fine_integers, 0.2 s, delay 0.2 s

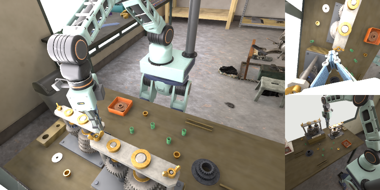R 619 47 206, -1 0 -100, -85 -52 1, 0. Base. Camera 855 391 649, -64 -42 -64, -50 87 -7
61917,4685,20650,27368,-15364,-85,0,0,0,0

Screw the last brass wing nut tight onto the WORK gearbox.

62522,2697,22278,29265,-11397,-11,3000,-2,8,-2
